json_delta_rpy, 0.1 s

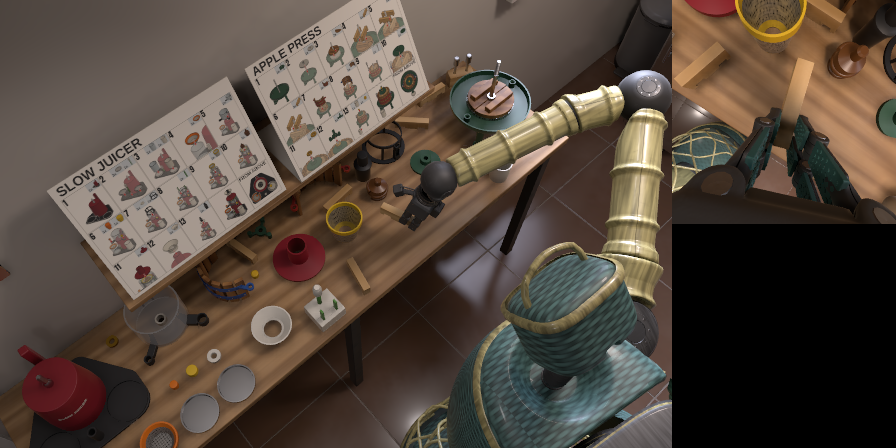R 602 -96 886, 22 12 -97, 46 -89 -1, 19. Base. Camera -47 446 2323, 45 -22 -87, -52 -85 -5

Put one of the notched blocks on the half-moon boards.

{"arm": {"position": {"x": 2.6, "y": -23.2, "z": 2.9}, "rotation": {"roll": 0.0, "pitch": -0.2, "yaw": -0.8}, "grip": 0.06}}
